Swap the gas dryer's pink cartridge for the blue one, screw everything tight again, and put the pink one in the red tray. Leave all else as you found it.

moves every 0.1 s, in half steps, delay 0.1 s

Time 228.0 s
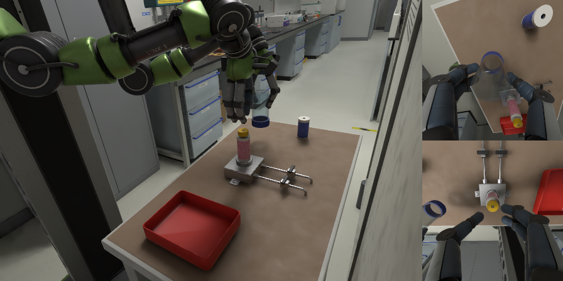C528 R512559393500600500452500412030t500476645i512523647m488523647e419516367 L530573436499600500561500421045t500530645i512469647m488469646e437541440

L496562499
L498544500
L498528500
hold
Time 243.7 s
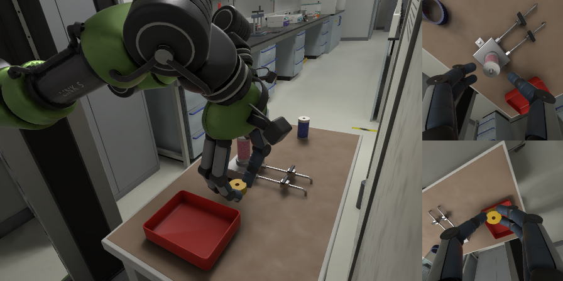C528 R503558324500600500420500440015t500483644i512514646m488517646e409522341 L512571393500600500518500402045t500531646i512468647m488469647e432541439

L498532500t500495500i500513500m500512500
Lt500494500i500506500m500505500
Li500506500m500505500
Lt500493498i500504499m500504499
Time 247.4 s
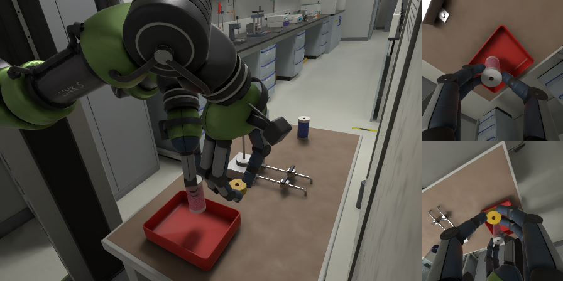C528 R503558324500600500420500440015t500483644i512514646m488517646e409522341 L483574348500600500507500400025t500521645i512479646m488479646e434541434

L498516502
L498534502
L498546500
L498546500
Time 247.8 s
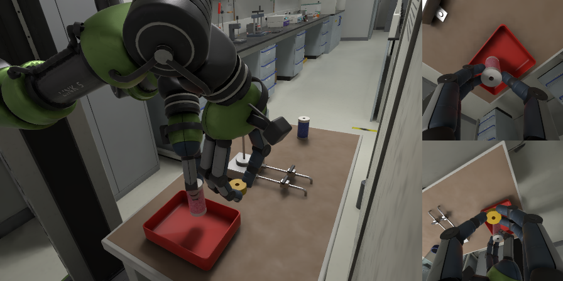C528 R503558324500600500420500440015t500483644i512514646m488517646e409522341 L483579348500600500507500400025t500521645i512479646m488479646e433541435

L498540500
L498530502
L498524502
hold
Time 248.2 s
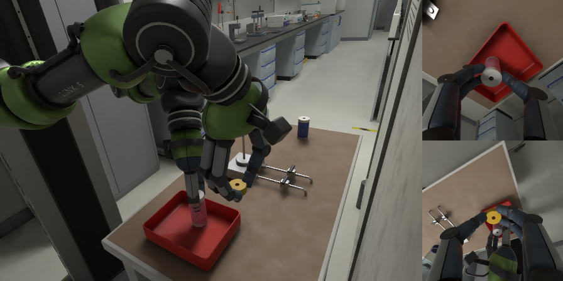C528 R503558324500600500420500440015t500483644i512514646m488517646e409522341 L483585348500600500507500400025t500521645i512479646m488479646e433541436

hold
hold
Lt500489497i500509498m500511497
Lt500496499i500503499m500504499
L498498502t500501500i500499500m500499500
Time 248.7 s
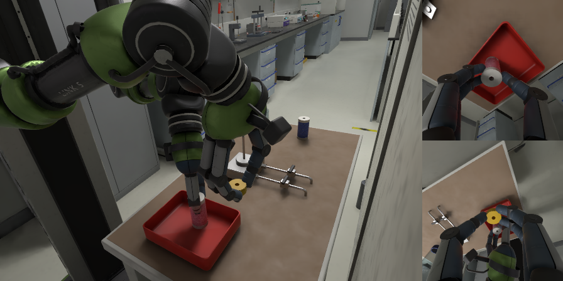C528 R503558324500600500420500440015t500483644i512514646m488517646e409522341 L483585348500600500507500400025t500521645i512480646m488479646e433541436

L498494502t500502500i500498500m500498500
L498484502t500503500i500497500m500497500
L498470500t500503500i500496500m500496500
L498440500t500512500i500488500m500488500
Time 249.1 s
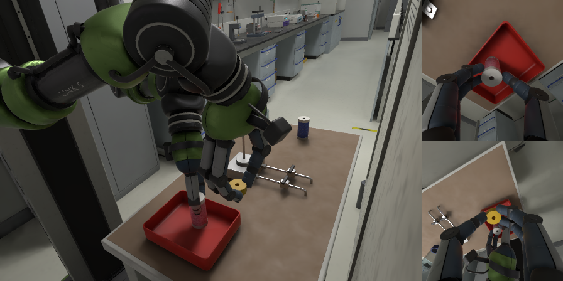C528 R503559324500600500420500440015t500483644i512514646m488517646e409522341 L483584348500600500507500400031t500525645i512477647m488476647e433541436

L498412500t500519500i500480500m500481500
L507390509t500521500i500479500m500479500
L519382523i500485500
L542400548502492500500
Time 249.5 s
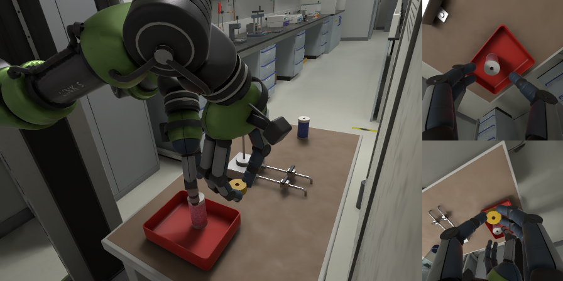C528 R503558324500600500420500440015t500483644i512514646m488517646e409522341 L483571349501600499507499400070t500544646i512457647m488457647e435541433

L565426571502484500500t500503500
L581458589502480500500
L590480599502480500500
L594492601500480500500
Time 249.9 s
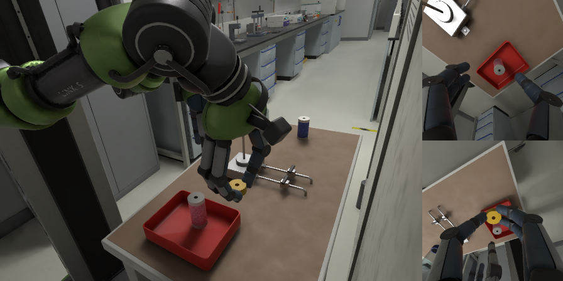C528 R503558324500600500420500440015t500483644i512514646m488517646e409522341 L494559359500600500515500401079t500549646i512453647m488452647e437541433

L596496601500480500500
L596498601500480500500
L593498603502480498500
L593500603502480498500
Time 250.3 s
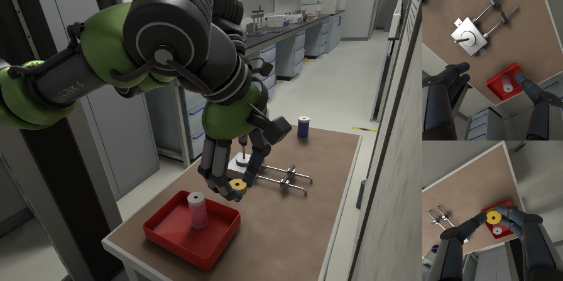C528 R503558324500600500420500440015t500483644i512514646m488517646e409522341 L510559376500600499526499403080t500549646i512453647m488452647e440541434

L593498603502480498500
L596498601502480498500
L596498601502480500500
L596498601500480498500
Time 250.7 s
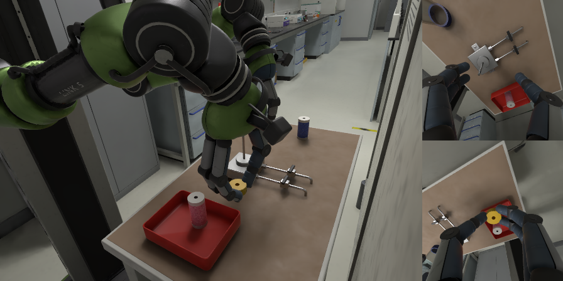C528 R503558324500600500420500440015t500483644i512514646m488517646e409522341 L525559392500600500536500407080t500549646i512453647m488452647e446540435

L593498603500480498500
L594498601500480498500
L594496601502480498500
L594496601502480500500
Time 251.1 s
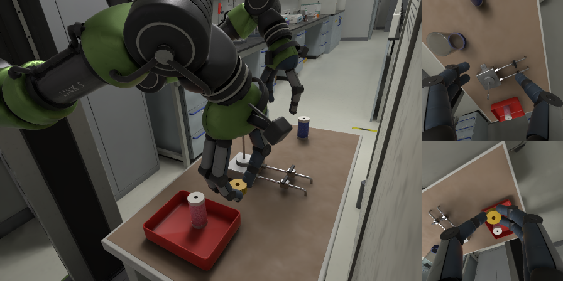C528 R503558324500600500420500440015t500483644i512514646m488517646e409522341 L541559408500600499546499411080t500549646i512453647m488452647e456538436

L594498601502480498500
L592506601500478498500
L588520596500480498500
L568546578500484498500
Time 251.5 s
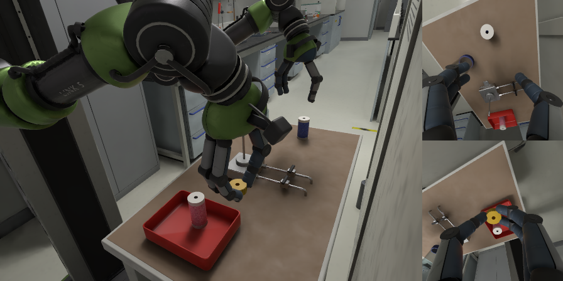C528 R503559324500600500420500440015t500483644i512514646m488517646e409522341 L557559425500600500556500417080t500549646i512453647m488452647e467534440

L548568553
L523572527
L509556511502498498500
L499532504
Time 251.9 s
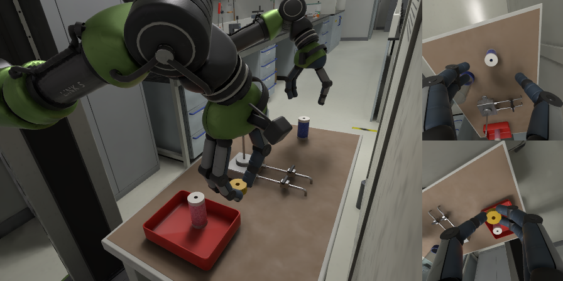C528 R503558324500600500420500440015t500483644i512514646m488517646e409522341 L565569433500600499561500420080t500549646i512453647m488452647e470532442

L496514499
L496504499
hold
hold
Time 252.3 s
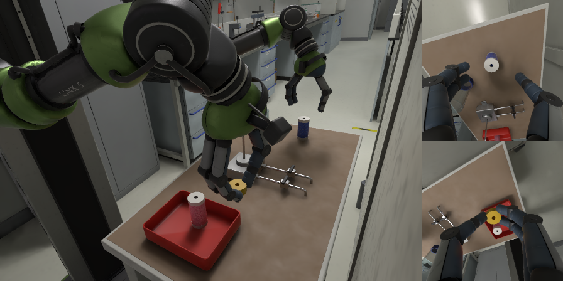C528 R503558324500600500420500440015t500483644i512514646m488517646e409522341 L565573434500600500561500421080t500549646i512453647m488452647e469533442

hold
L496508499t500492500i500508500m500508500
L496524499t500488500i500512500m500512500
L496548499t500488500i500512500m500512500
L496566499t500488500i500512500m500512500
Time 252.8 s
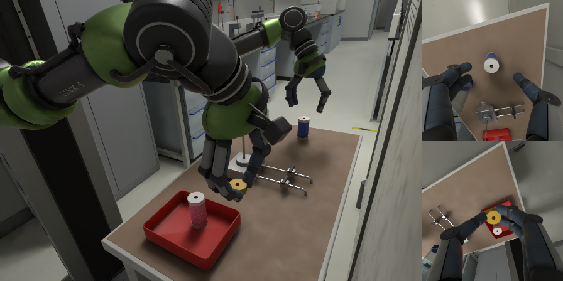C528 R503558324500600500420500440015t500483644i512514646m488517646e409522341 L565575434500600500561500421063t500541646i512461647m488460647e468533442

L496566499t500488500i500512500m500512500
L496552501t500488500i500512500m500512500
L498530502t500489500i500512500m500512500
Lt500490497i500508498m500507498
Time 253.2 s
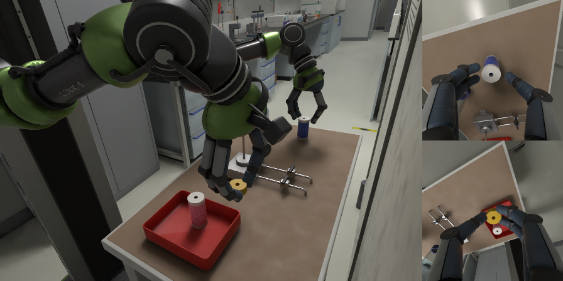C528 R503558324500600500420500440015t500483644i512514646m488517646e409522341 L565585434500600500561500421035t500526646i512474647m488474647e467533442

Lt500497500i500503500m500503500
Lt500494499i500505499m500505499
Lt500487496i500511497m500512497
Lt500477490i500518493m500519493
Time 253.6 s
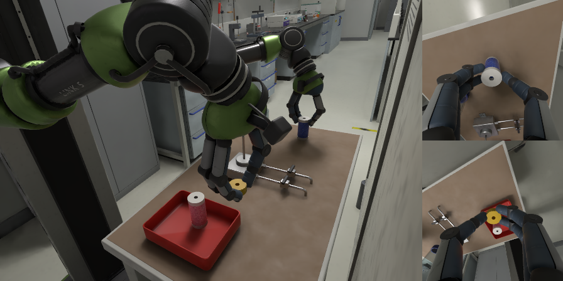C528 R503558324500600500420500440015t500483644i512514646m488517646e409522341 L565586434500600500561500421026t500522645i512479647m488478646e467533442

L496496499
L496494499t500480492i500516494m500517494
L496482499t500482493i500516495m500516495
L498466500i500515495
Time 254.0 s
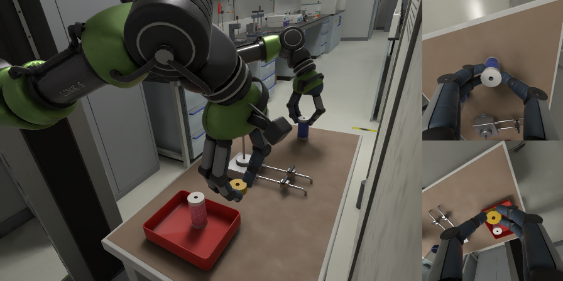C528 R503558324500600500420500440015t500483644i512514646m488517646e409522341 L565586434500600500561500421024t500520644i512480646m488478646e467534442

L498434500t500483493
L498404500t500483494
L496378497
L489364494500502500500
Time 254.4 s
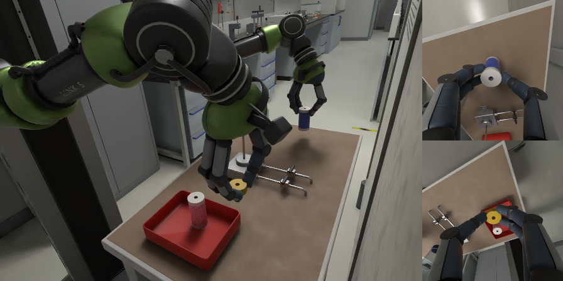C528 R503558324500600500420500440015t500483644i512514646m488517646e409522341 L565573434501600500561500421024t500520645i512480646m488478646e469533442

L470366480500506500500
L448378463500512502500t500484494i500514495m500515495
L421412441500520502500
L401446426500526502500
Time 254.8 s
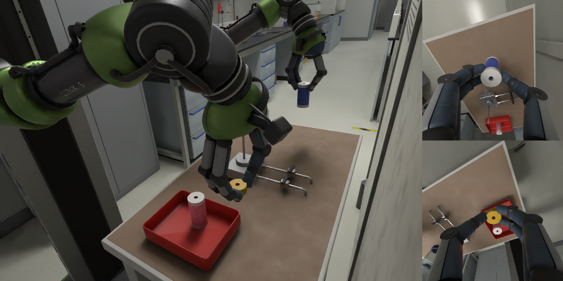C528 R503559324500600500420500440015t500483644i512514646m488517646e409522341 L559553429501600500557500418024t500520645i512480646m488478646e469533441

L388474415500530502500t500485494
L382490412500530502500
L381498410500530502500
L379500409500532502500
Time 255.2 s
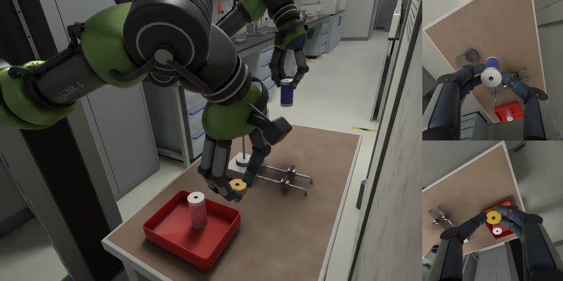C528 R503558324500600500420500440015t500483644i512514646m488517646e409522341 L541550415501600501543500410024t500520644i512480646m488478646e458537437

L379502409500532502500t500483494
L380502412500532502500
L386502414498530500500
L395502422498526500500
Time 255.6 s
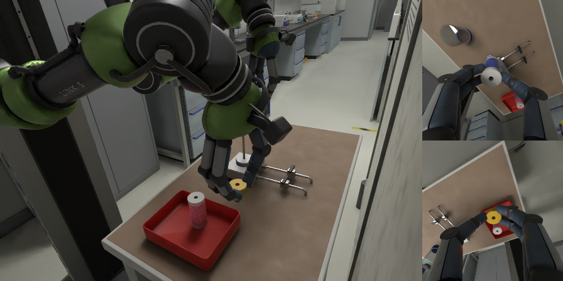C528 R503558324500600500420500440015t500483644i512514646m488517646e409522341 L523551401501600501526501404024t500520644i512480646m488478646e446540436

L421508441498520502500
L446512463
L472512482500506502500
hold
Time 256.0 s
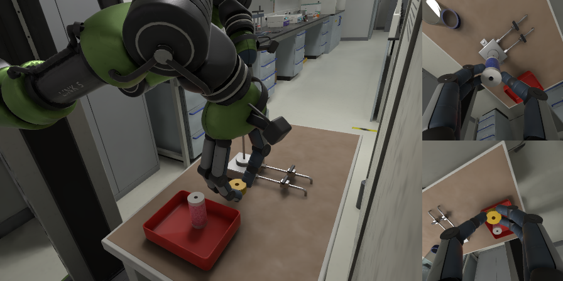C528 R503558324500600500420500440015t500483644i512514646m488517646e409522341 L512552393500600500518500402024t500520644i512480646m488478646e439541436

hold
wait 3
L498500500
L498504500
L498508500
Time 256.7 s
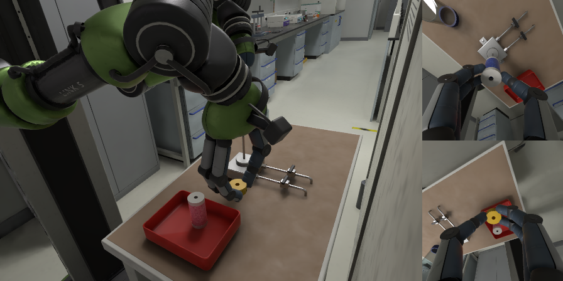C528 R503558324500600500420500440015t500483644i512514646m488517646e409522341 L512553393500600500517500402024t500520644i512480646m488478646e439541436

L498510500
L498512500
L498512500
L498514500
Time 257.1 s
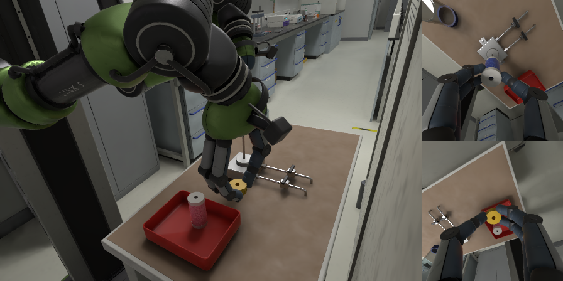C528 R503558324500600500420500440015t500483644i512514646m488517646e409522341 L512555393500600500517500402024t500520644i512480646m488478646e438541437

L498512500
L496508499
hold
Rm500483493
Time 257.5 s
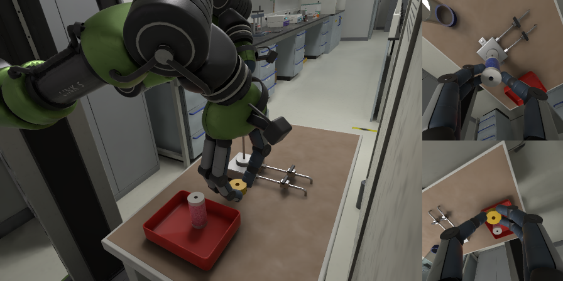C528 R503558324500600500420500440015t500483644i512514646m488517646e409522341 L512557393500600500517500402024t500520644i512480646m488478646e437541437

hold
hold
L498508500
L498518500
L498538500
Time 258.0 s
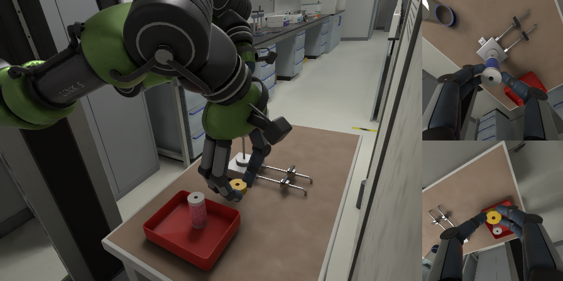C528 R503558324500600500420500440015t500483644i512514646m488517646e409522341 L512558393500600500517500402024t500520644i512480646m488478646e437541437

L496552501
L496566501
L496568501
L498562500
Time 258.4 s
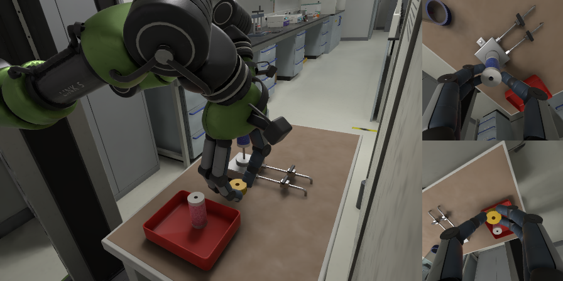C528 R503558324500600500420500440015t500483644i512514646m488517646e409522341 L512568393500600500517501402024t500520644i512480646m488478646e433541439

L498550500t500484495i500515495m500516495
L498536500
L496526499
L496514499
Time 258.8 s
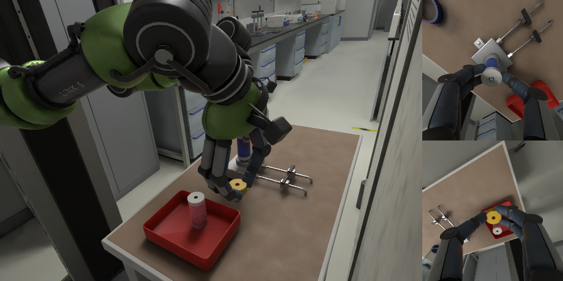C528 R503559324500600500420500440015t500483644i512514646m488517646e409522341 L512575393500600500517500402024t500521645i512480646m488479646e431541439

Lt500485495i500512496m500514496
hold
Lt500486495i500511496m500513495
Lm500512496
Lt500487496
R497498506500498498500 Lt500493498i500506498m500506498
R500498516500494498500 Lt500501500i500501500m500501500
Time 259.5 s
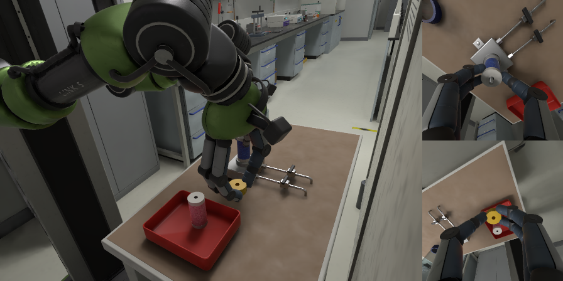C528 R503558324500600500420500440015t500483644i512514646m488517646e409522341 L512576393500600500517500402025t500521645i512480646m488479646e431541439

R502498534500484500500 L498492500t500502500i500499500m500499500
R506500559500474500500 L498480502t500503500i500497500m500498500
R509500582500464500500 L498454502t500503500i500496500m500496500
R511500598500456500500 L498422502t500507500i500491500m500492500
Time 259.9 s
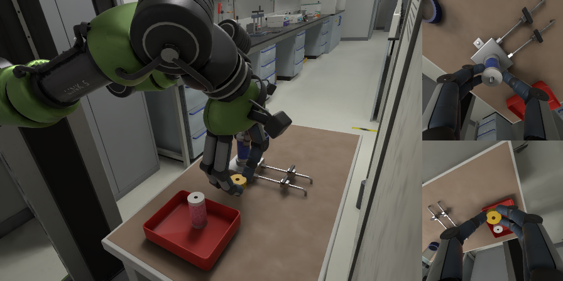C528 R504559330500600500426500433015t500483644i512514646m488517646e410522343 L512574393500600500517500402030t500524645i512478646m488476646e431541439

R512500608500452500500 L505408521500494500500t500515500i500484500m500485500
R511500612500450500500 L519418553500484500500t500522500i500478500m500478500
R511502612500450500500 L535446589500472500500t500518500i500482500
R511500614500450500500 L545474615500464500500t500511500
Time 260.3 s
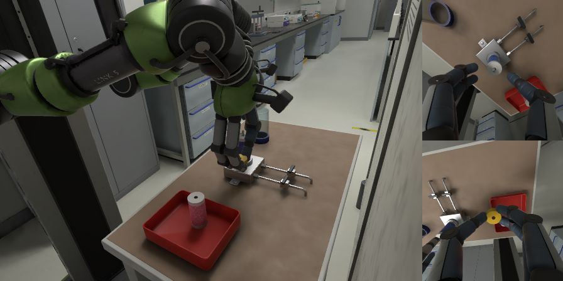C528 R506559347500600500446500416015t500483644i512514646m488517646e414520349 L514561397500600500522500402065t500542646i512460647m488459647e435541438

R511500612500450500500 L552492628500458500500
R511500612500450500500 L553500632500456500500
R511500612502450500500 L552502630502458500500
R511500612502450500500 L548504623502460498500
